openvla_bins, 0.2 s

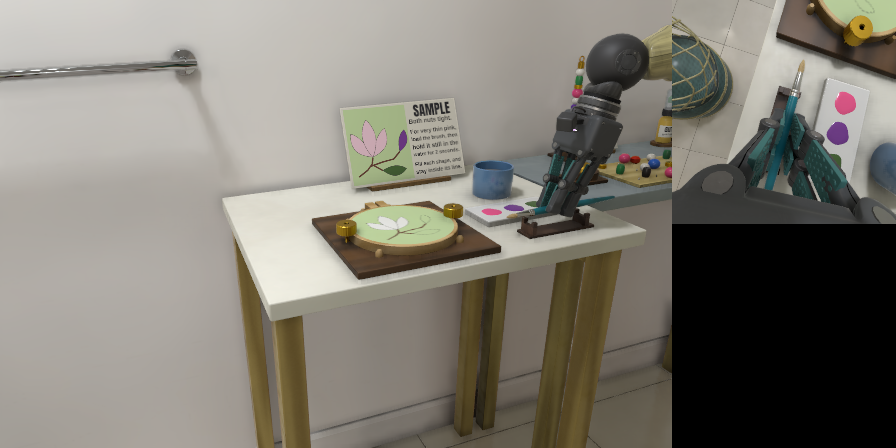R 368 -36 878, -29 92 26, -32 -35 88, 11. Base. Camera 351, -3 -93 -37

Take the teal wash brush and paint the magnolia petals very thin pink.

124 108 133 147 115 108 0 128 128 128
